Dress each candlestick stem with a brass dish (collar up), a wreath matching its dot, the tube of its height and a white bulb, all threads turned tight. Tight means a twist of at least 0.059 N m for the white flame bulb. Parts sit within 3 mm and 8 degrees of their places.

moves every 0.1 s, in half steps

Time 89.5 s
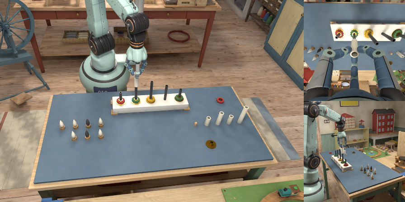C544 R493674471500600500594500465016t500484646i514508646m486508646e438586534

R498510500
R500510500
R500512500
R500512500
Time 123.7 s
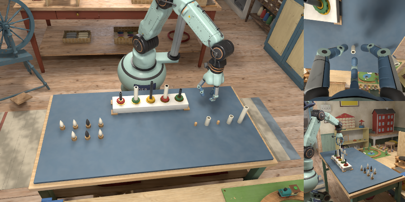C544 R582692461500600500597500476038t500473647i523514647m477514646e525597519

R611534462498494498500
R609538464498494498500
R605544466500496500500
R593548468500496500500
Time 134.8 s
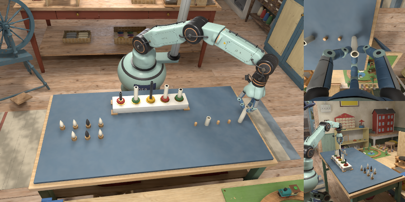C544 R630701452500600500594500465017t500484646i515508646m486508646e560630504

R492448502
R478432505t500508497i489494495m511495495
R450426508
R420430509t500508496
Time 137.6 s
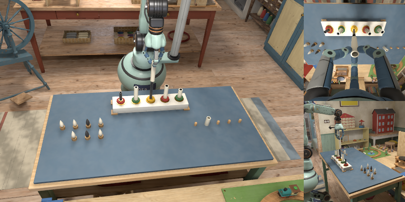C544 R512657472501600500594499465016t500485646i515508646m486508646e503585559

hold
R500502502
R498504508
R498506510
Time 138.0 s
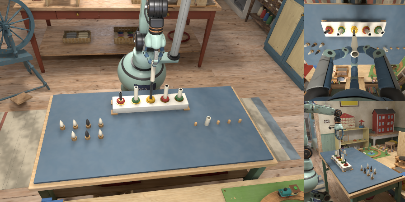C544 R512657473501600500594499465016t500485646i515508646m486508646e502585560

R498506508
R498508504
R500510502
R500512500
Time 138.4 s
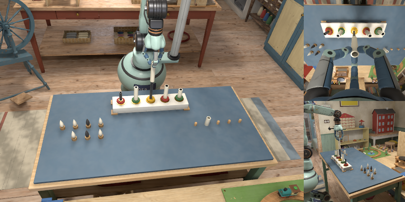C544 R512659474501600500594499465016t500485646i515508646m486508646e502585560

R500512500
R500510500
R500508500
R500506500
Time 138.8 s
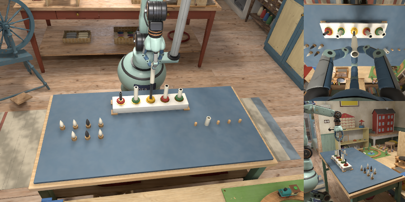C544 R512662474501600500594499465016t500485646i515508646m486508646e502585560

hold
hold
hold
R500516500
R500536500500500498500
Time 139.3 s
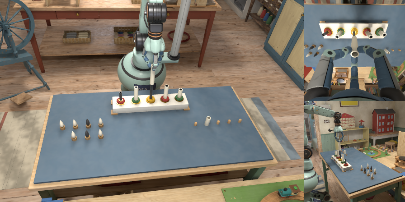C544 R512664474501600500594499465016t500485646i515508646m486508646e502585560

R498550500
R498556500500500498500
R500558500
R500558500
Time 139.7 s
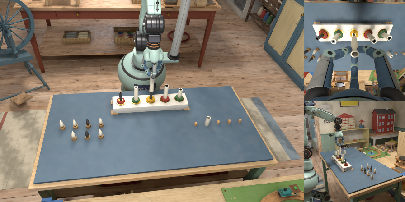C544 R512675474503600500594498465016t500485646i515508646m486508646e503585557

R498556500
R498554500
R500540500
R500526500t500507497i489494495m510496496
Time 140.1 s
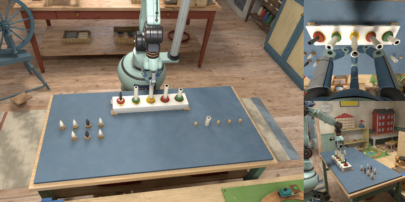C544 R512687474503600500594498465016t500485646i515508646m486508646e503585552

R500512500500498500500t500502499i496498498m504499499
R500502500500496500500t500499500i501500500m499500500
Rt500497500i503501500m497501500
Rt500495500i504502500m496502500
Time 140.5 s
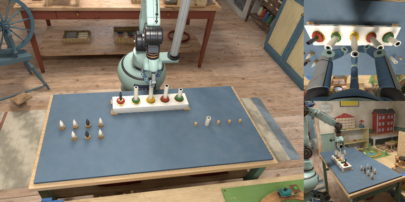C544 R512688474503600500594498467021t500482646i517509646m484509647e503585552

Rt500489500i509505500m491505500
Rt500491500i506504500m493504500
hold
R500496500t500499500
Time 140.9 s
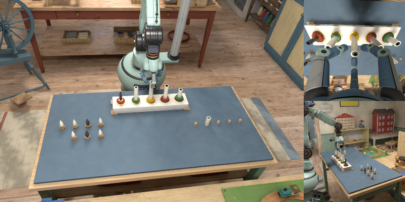C544 R512688474503600500594498467038t500473646i523513646m477513647e503585552

R500478500
R506460498
R528458489
R555466478
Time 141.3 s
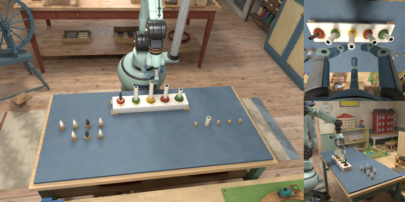C544 R516680473502600500594498467038t500473646i523514646m476514647e503585553

R583486467
R602504460500502500500
R608514458
R608520458500500500500
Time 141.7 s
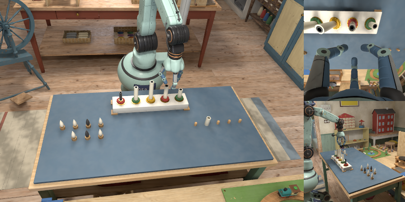C544 R535680465501600500594499466038t500473646i523514646m476514647e504587541

R606526458
R606530458
R604534460500502498500
R604540460
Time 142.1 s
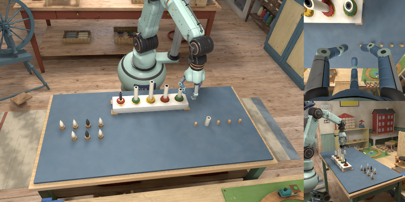C544 R561687455500600500594500465038t500473646i523514646m476514647e514592525

R600546460
R596554460498500500500
R587564465
R573572471
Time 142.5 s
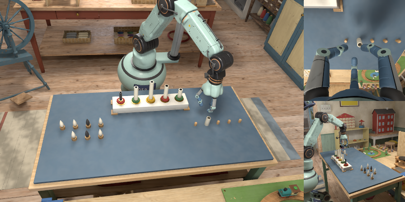C544 R581700447500600500594500465038t500473646i523514646m476514647e528603511

R543564482
R520548491
R504524496
R500508500500500500500
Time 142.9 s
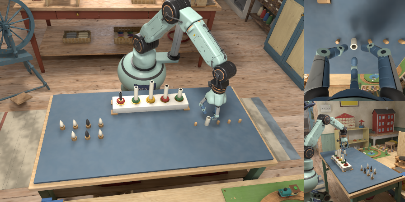C544 R585708445500600500594500465038t500473646i523514646m476514647e534608506

hold
hold
R500514498
R500530498
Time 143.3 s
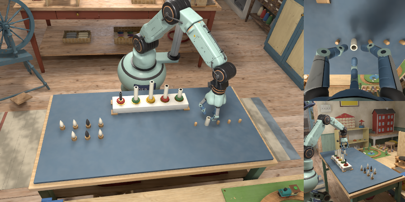C544 R585710445500600500594500465038t500473646i523514646m476514647e534609505

R500534500
R498532502t500505500i495497500m506497500
R500524500t500511500i490494500m511494500
R500516500t500511500i490494500
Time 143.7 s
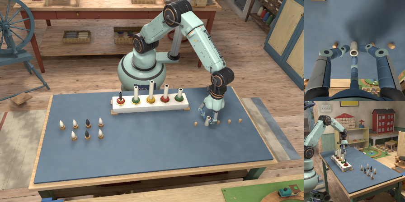C544 R585716445500600500594500465024t500480646i518510647m483510647e536611503

R500508500t500503499i496498498m505497498
R500504500t500500501i497498500m501499499
Rt500504498i496497498m506497497
Rt500509497i491494496m511494496
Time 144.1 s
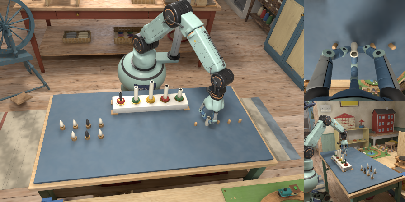C544 R585717445500600500594500465018t500483646i515508646m485508646e536611503

Rt500512495i487493493m515492493
Rt500511495m513492493
R500498500i487493493
R500486500
